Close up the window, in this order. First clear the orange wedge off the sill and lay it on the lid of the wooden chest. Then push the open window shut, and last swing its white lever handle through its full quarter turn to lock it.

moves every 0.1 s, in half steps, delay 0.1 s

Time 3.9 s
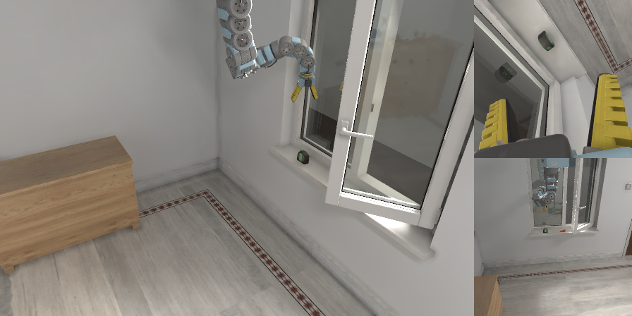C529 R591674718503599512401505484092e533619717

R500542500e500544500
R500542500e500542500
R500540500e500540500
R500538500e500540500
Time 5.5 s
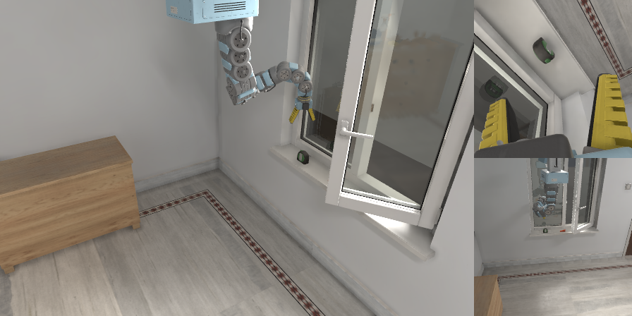C529 R591702718503599512401505484092e534647717

R514518485493494493500
R531536468485488486466
R545554447477482484500e503544483
R557566433468476480500e505546483
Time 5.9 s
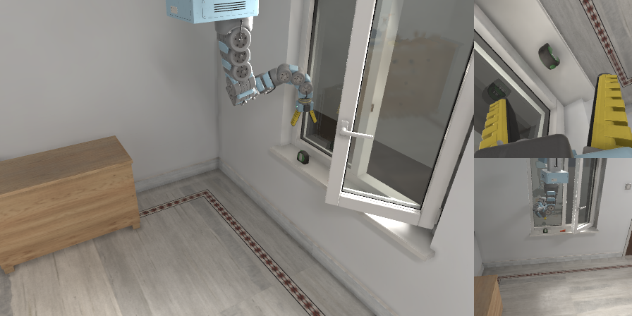C529 R596708713509600505403510478087e534653715

R553578425464474480500e500558476
R547584422463476485500e500570467
R554576419459476489500e518572464
R566560419458476492500e535564461
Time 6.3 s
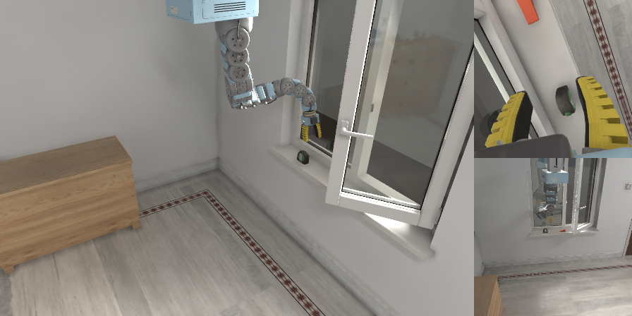C529 R607725697521596480410511457059e538667708

R573552423466482494500e549550456
R568552428479488498500
R551554438490494500500
R538554450
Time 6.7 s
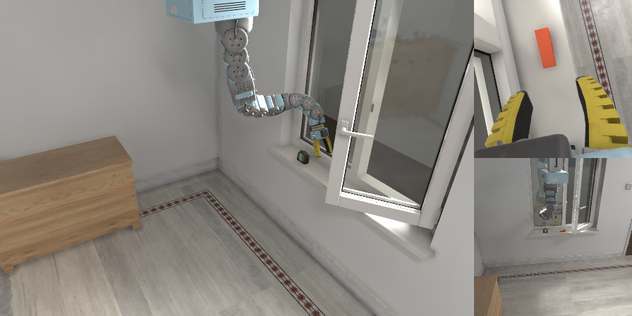C529 R622737681525589462416501446059e550676699

R524546465500498498500
R516536475
R508520488
hold
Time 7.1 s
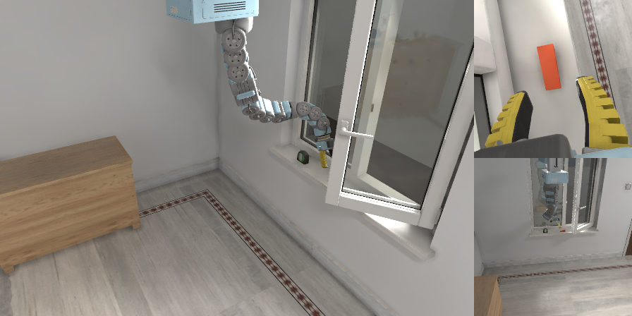C529 R627746674526588461416501445059e554679693

hold
R500500500
hold
hold
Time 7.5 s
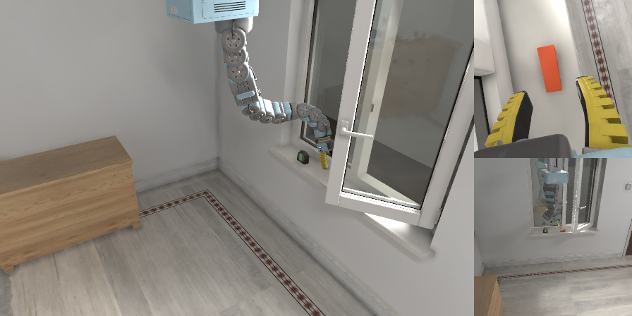C529 R627746674527588461416501445059e553679693

R508514490500498500500
R518530478
R526542467500496500500
R530546466
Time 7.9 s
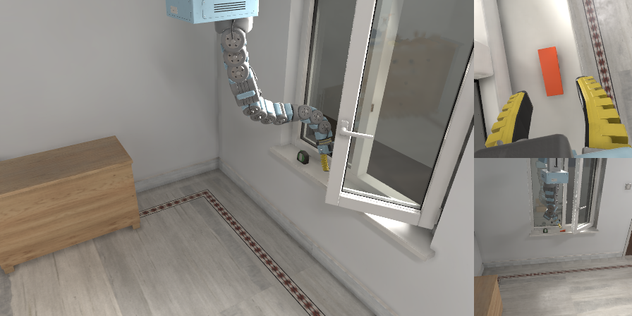C529 R629751670527588461417500444059e558681688

R527550469
R519548472502498498500
R514540479
R514530485
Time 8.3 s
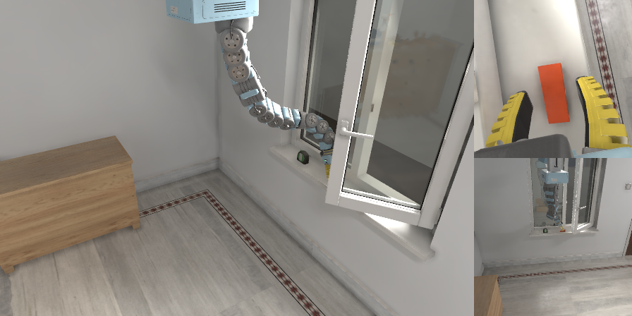C529 R635762664528588461418501443059e565684680

R510522490
R505516493
hold
hold
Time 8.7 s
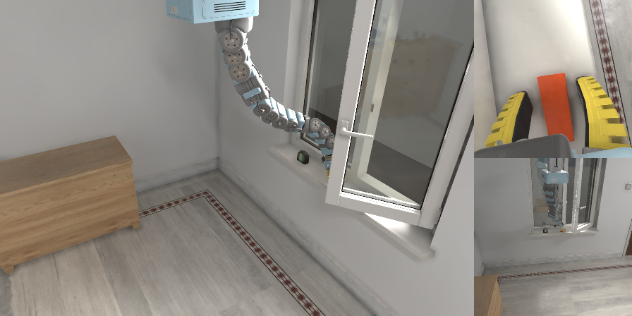C529 R636766662528588462418502443059e567684678

hold
R500502500500500500461
hold
hold
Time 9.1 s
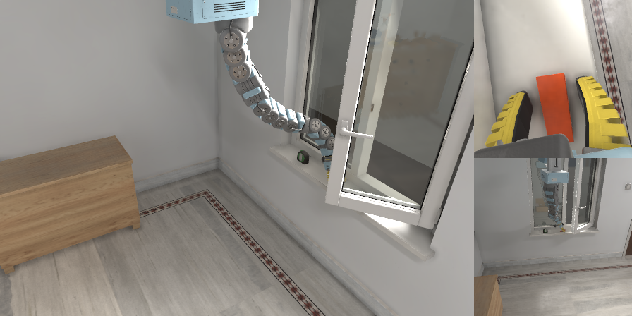C529 R636766661528588462418501443053e567684678

hold
hold
R498502498
hold
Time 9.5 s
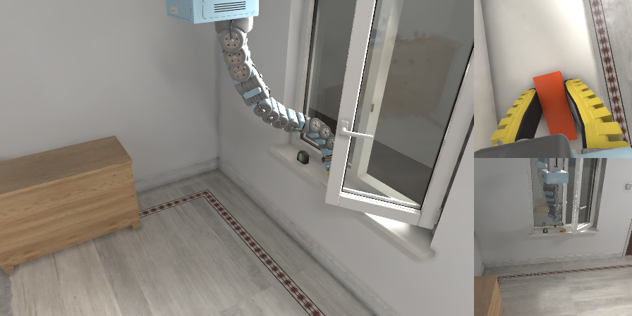C529 R637766662528588462418502443029e567684678

hold
hold
R498494500
R496486501
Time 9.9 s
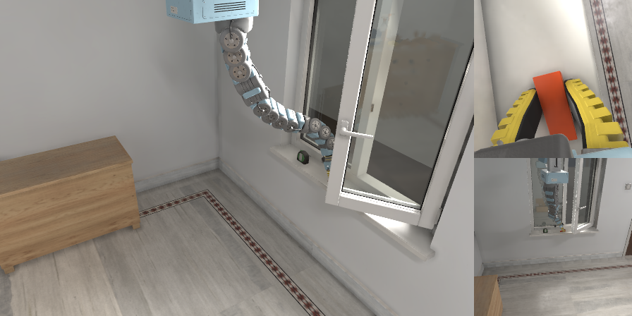C529 R636766662529588462418502442029e567684678

R496480503
R495476505500500500500
R493472505
R489472504
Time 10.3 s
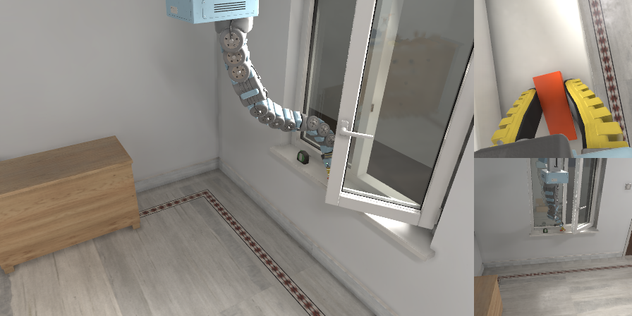C529 R635761663528588463418502442029e563684680

R486470503498498500500
R481470506
R476468511500496500500e466494527
R470466516500492500500
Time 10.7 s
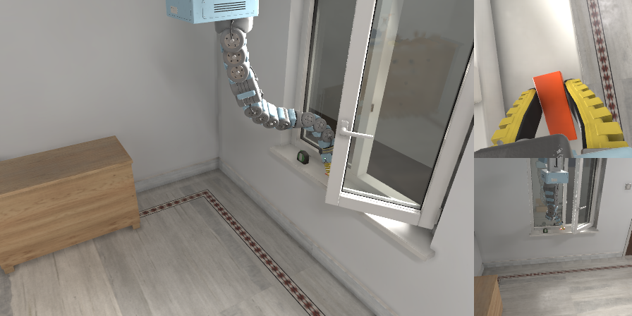C529 R631754664529589464420502441029e556683685

R460466524500486502500
R450470536503478504500
R444480549503466504500
R438492562503456504500
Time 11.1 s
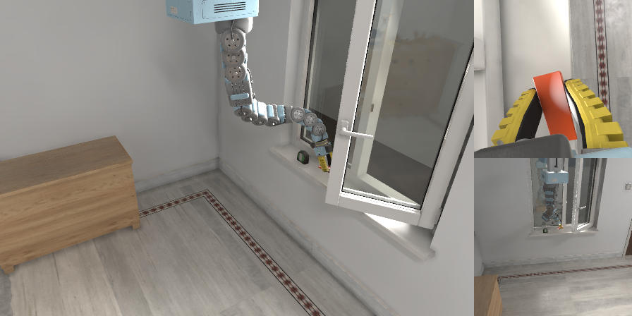C529 R620747671533590472431503427029e542682692

R430504564502450502500
R421510557502448502500
R408512550502448502500
R398512543502450500500
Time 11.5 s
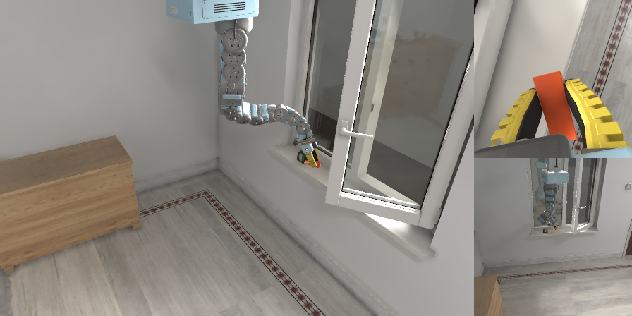C529 R603748684540591488463504407029e520683694

R399512535500450500500
R409508527500452498500
R434506527500458498500
R454504525500466500500
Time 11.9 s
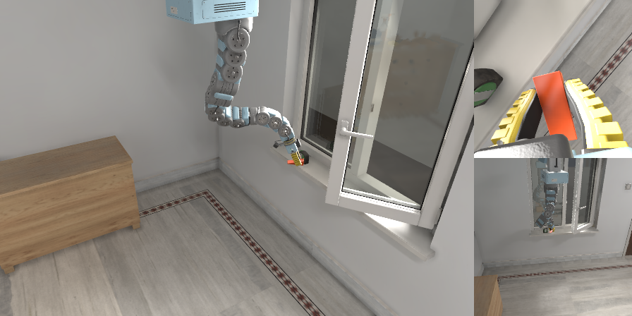C529 R583750690542591502497504400029e499685688

R476502525500474500500
R490502520500482498500e491502494
R496502513500490500500
R499502504500496500500
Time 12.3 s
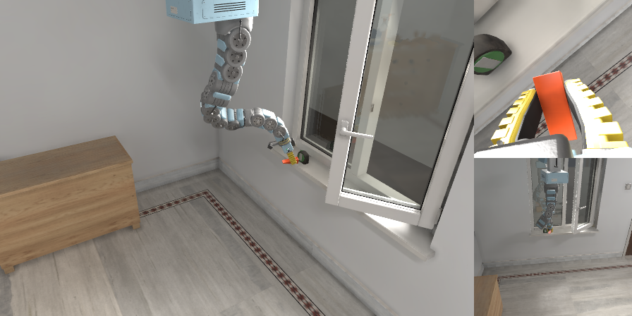C529 R580750694542591508512504401029e496685686

R500500498
hold
hold
B500500503
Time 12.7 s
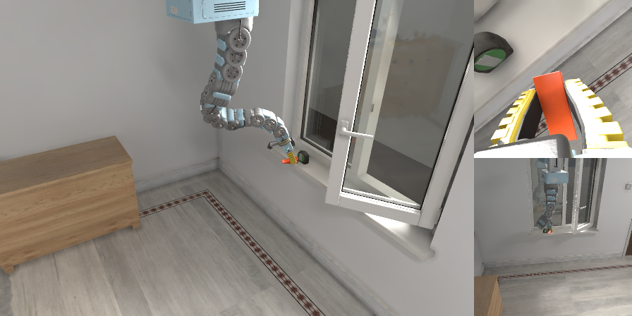C529 R580750694542590508512504401029e496686685

B500500507
B500501513
B500503518
B500504524
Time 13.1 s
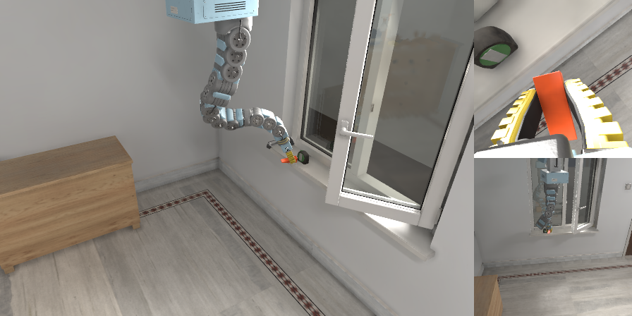C529 R577750698542590510516504401029e493686686

B501504529
B501504534
B501505538
B501507543
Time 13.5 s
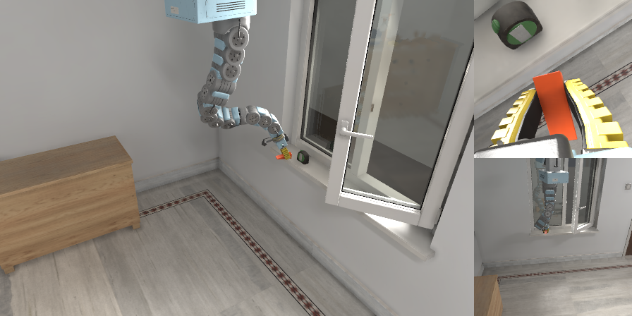C529 R570750710540590514526504403029e487686690

R500500502 B501508548
B503508552
B503509556
B503510560
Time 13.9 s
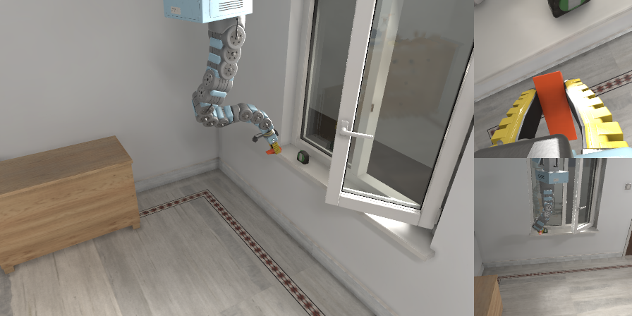C529 R556750728538590520541503409029e477685695

B505511564
B506512567
B507513570
B508513573
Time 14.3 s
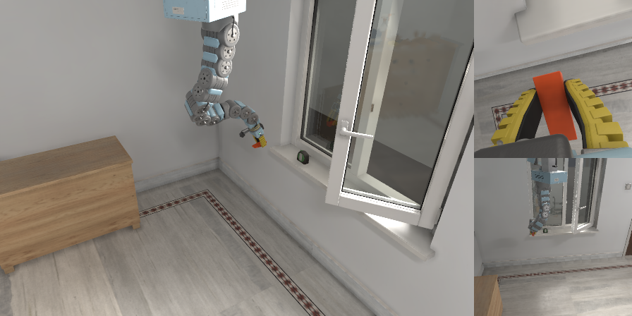C529 R533750748533590527558503419029e463685699

B509514576
B511514578
B512514580
B513514581
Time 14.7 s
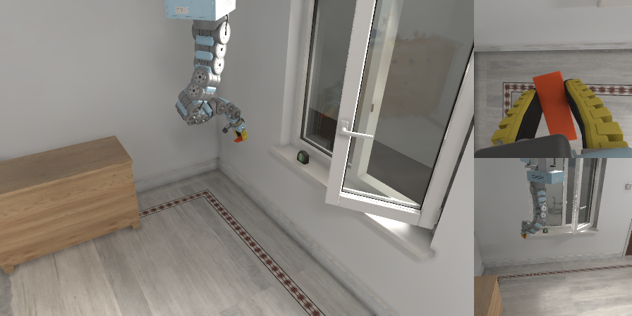C529 R504750767525590534576503435029e447685703

B515513583
B516512584
B517511584
B518510585
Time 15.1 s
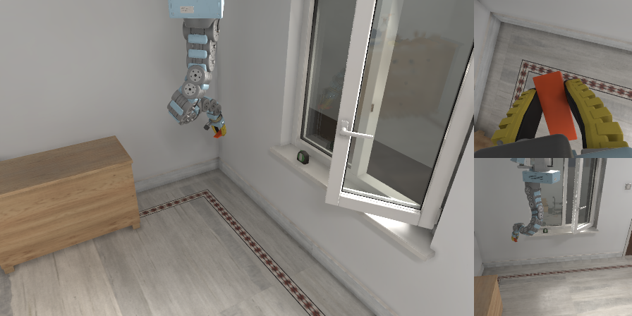C529 R469750780516590540590503457029e431685705

B518510585
B518508584
B519506583
B519505582
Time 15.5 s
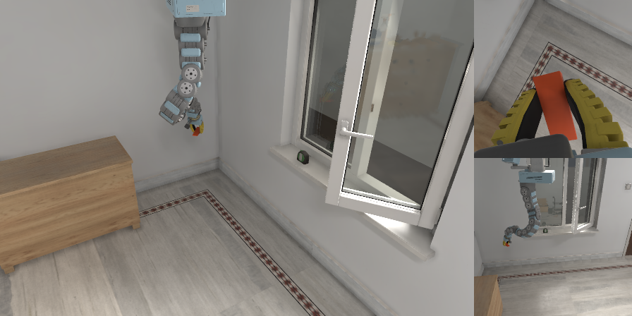C529 R434750786505590542598503482029e416685703

B519504581
B518503580
B517502577
B516500575
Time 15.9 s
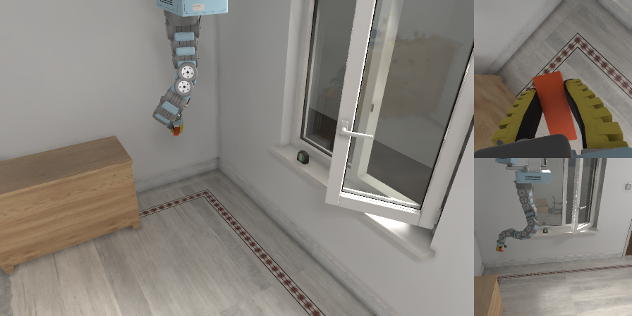C529 R401750784494590542600503506029e405685699

B515499572
B514499569
B512498566
B511497563
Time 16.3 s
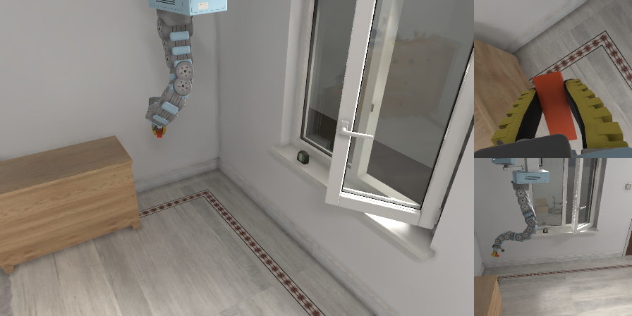C529 R376750776485590540596503527029e398685694

B510498558
B509498555
B508497551
B507497546
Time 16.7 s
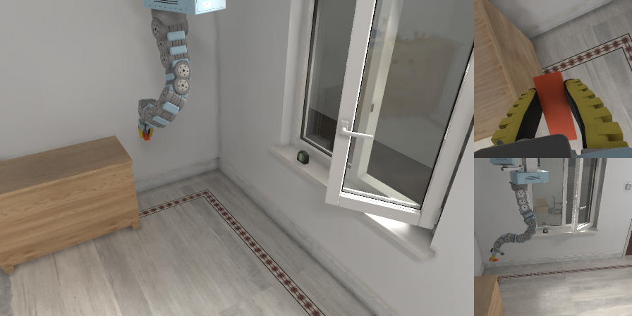C529 R359750765479590537590503544029e395685689

B506497541
B505497537
B504498532
B503499527
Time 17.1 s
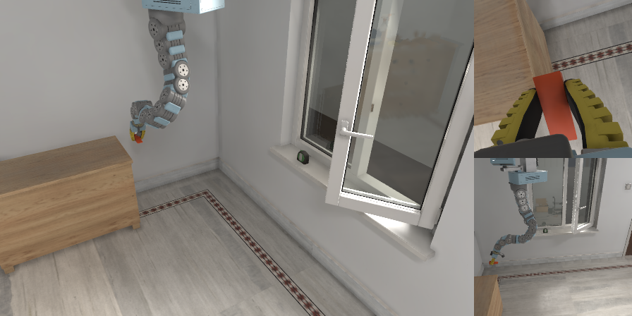C529 R349750757474590534584504554029e393686685

B502499521
B502498516
B501499511
B501500506
